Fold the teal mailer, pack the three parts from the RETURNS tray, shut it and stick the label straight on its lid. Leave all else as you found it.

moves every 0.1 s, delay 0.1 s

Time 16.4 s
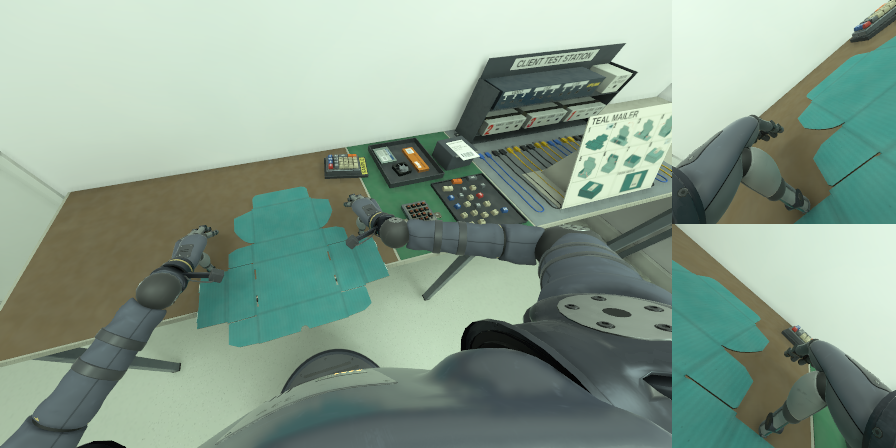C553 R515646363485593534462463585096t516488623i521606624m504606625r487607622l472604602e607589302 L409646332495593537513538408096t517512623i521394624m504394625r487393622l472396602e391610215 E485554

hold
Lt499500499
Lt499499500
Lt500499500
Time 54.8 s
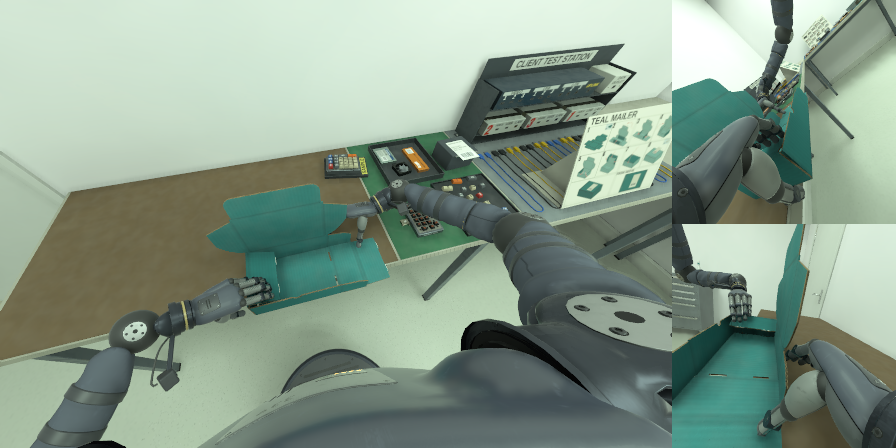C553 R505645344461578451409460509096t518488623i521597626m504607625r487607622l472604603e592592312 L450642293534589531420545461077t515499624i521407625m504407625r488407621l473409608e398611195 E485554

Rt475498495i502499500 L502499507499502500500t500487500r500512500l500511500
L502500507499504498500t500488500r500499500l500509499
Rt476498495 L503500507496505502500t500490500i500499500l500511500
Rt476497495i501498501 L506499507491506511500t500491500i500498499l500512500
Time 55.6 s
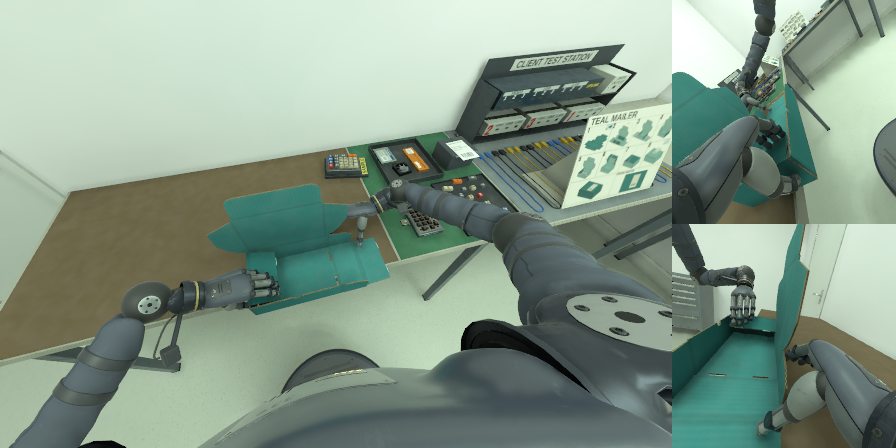C553 R505645344461578451409460508096t519488623i521597627m504607625r487607622l472604603e592592312 L452642295523596516410527466064t516484624i521405626m504406625r488411621l472423611e393611209 E485554

R511506503t474497494 L501508504495505506500m500501500
R527495512i501500500e509493499 L501508504495505506500t499494499m500501500r500501500
R542486516502499503500t475496493i501499500 L501507504495504506500i500502500m500502500
R550482511503499502500t487495494i500503499 L500506503496504506500
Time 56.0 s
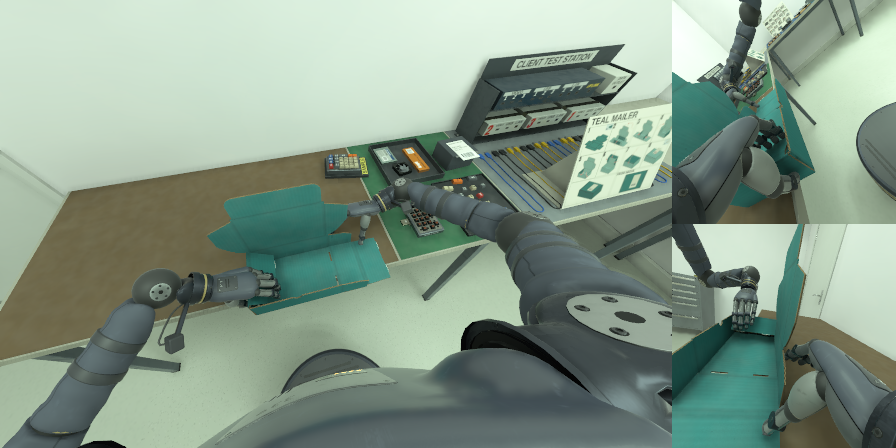C553 R510644345461578451409459508096t505490622i522598626m504607625r487607622l472604603e595591312 L452645296516598508406517470058t516481624i521408626m504408625r488411621l472410609e392612216 E485554

R542482494508498496500t512500503i499507498 L499506501497503506500i500502500m500502500r500501500
R523484476515498489500t519502505i499507498 L498505499498501505500t500497500i500502500m500502500
R508487464520498484500t518503505i500505499 L498505499498500505500t500497500i500502500m500502500r500501500
R503488458522498481500t511502503 L497506499498500506500t500497500i500502500m500502500
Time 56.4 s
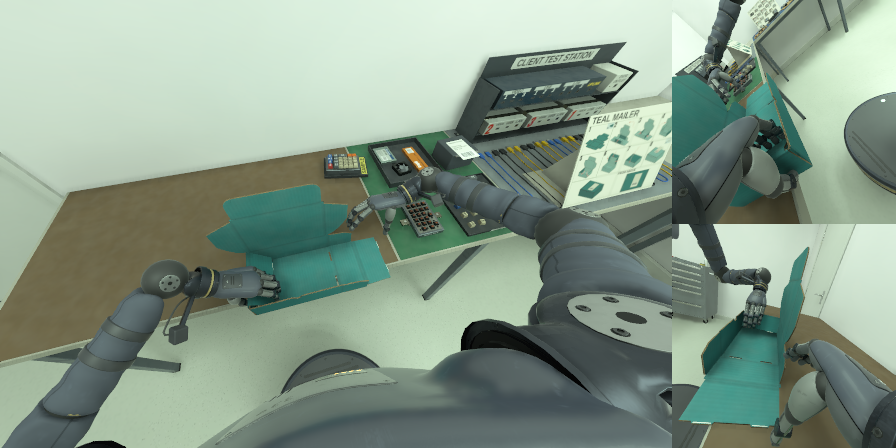C553 R526637344467586460406465502096t504486620i521603625m504607625r487607622l472604603e608582306 L451647296508600502404508473054t515478623i521409626m504410625r488412621l472410609e391612220 E485554

R498487456523498481500t504501501i500501500 L497506499498500506500t500497500i500502500m500502500r500501500
R483487457522497483500t503500500e512476495 L496504499499500504500i500503500m500502500r500501500
R468487462518496487500 L495502499t500498500m500503500
R467491477510497493500t501500500 L495502499t500498500i500503500r500501500
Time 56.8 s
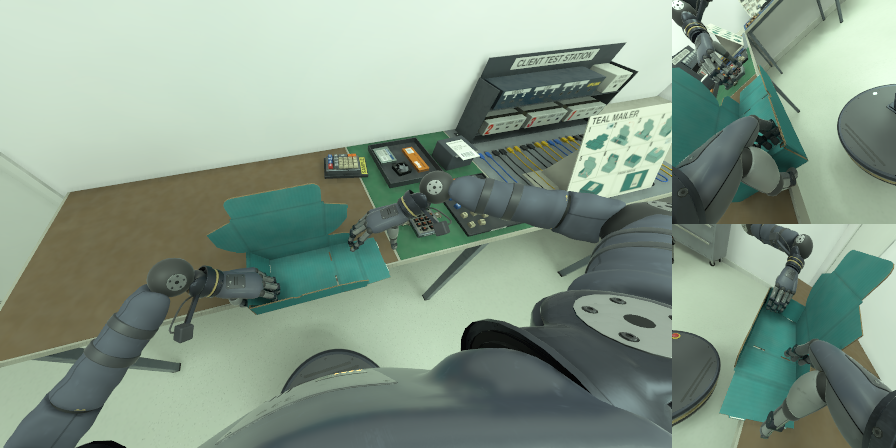C553 R525633327493599491401493492096t514487623i521606624m504606625r487607622l472604603e619569299 L449649296500600500404500473049t515475623i521411625m504411625r488413621l472410609e391612222 E485554

R482497492 L497501500m500503500
Lt500496499i500503500m500503500r500501500
L501500500i500503500m500503500r500501500
Lt500494499i500504500m500503500r500501500
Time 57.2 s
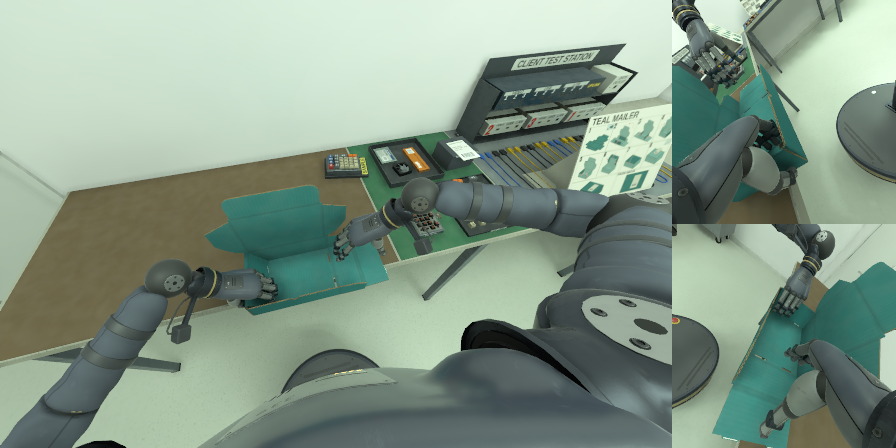C553 R517631321500600499401500489096t515488623i521606624m504606625r487607622l472604603e616570303 L448649295500600500404500473046t515474624i521413625m504413625r488414621l472410609e391611221 E485554

Lt501493499i500504500m500503500r500502500
R499500500 Lt501492498i500504500m500503500
R496500499 L500500500t501491498i500505500m500504500r500502500
R482498497500499500500 L499500499t500491498i500506500m500505500r500502500
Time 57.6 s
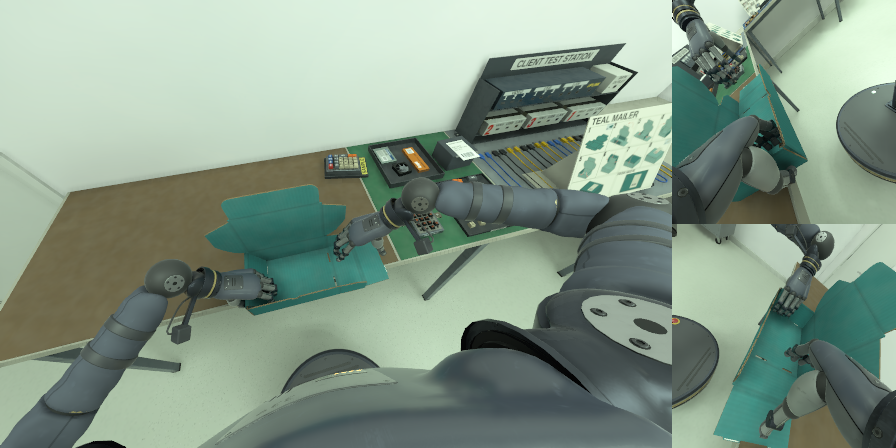C553 R517631321500600499401500489096t515488623i521606624m504606625r487607622l472604603e616570303 L448649295500600500404500473042t516471623i521415625m504415625r488416621l472410609e391611221 E485554

R466496495501498499500 L497500498t500491498i500507500m500505500r500502500
R453495494501497499500 Lt500491498i500507500m500506500r500502500
R446494493500497500500 Lt500491497i500508499m500506499r500502500
R445494492500497500500 Lt501490497i500508499m500506499r500502500l500501500
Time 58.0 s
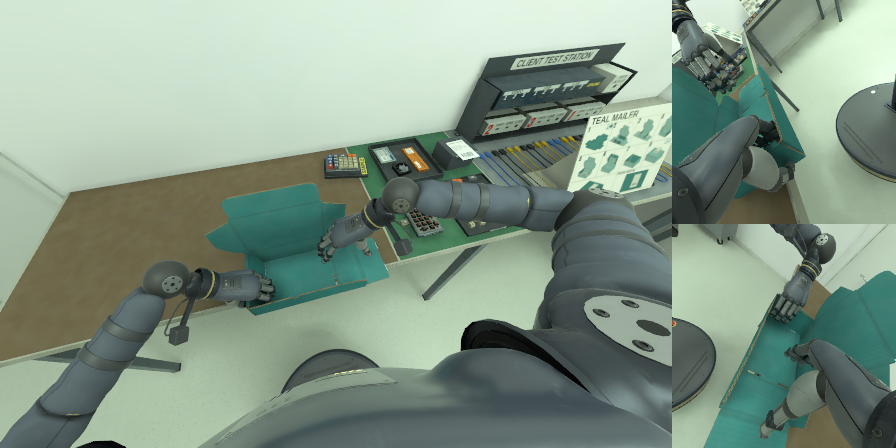C553 R505629320500600500401500486096t515487623i521606624m504606625r487607622l472604603e606575311 L447649295500600500404500473031t516465622i521419626m504419625r488418621l472410609e390611221 E485554

R446493492500497500500 Lt501490497i500508499m500506499r500503500
R446493492500497501500e447508523 Lt501489497i500508499
R450494493501498501500e451503519 Lt501488496i500509499m500506499r500503500l500502500
R470497495e470502510 Lt501486496i500510499r500503500
